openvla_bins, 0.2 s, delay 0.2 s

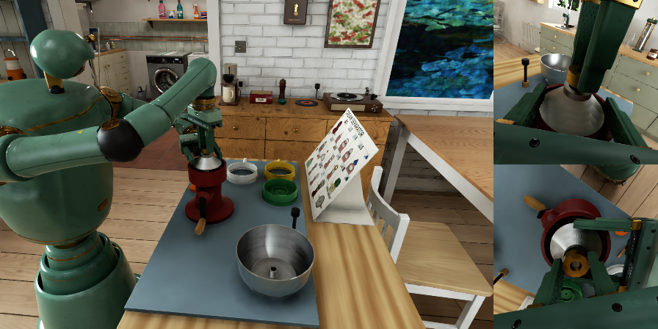R -122 -53 877, -1 89 46, -64 -35 68, 33. L -126 -21 902, 42 55 -72, -90 19 -38, 78. Base. Camera 593, 1 -89 -45

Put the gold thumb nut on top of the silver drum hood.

127 128 129 130 56 92 111 128 128 128 128 128 128 180 128 128 128
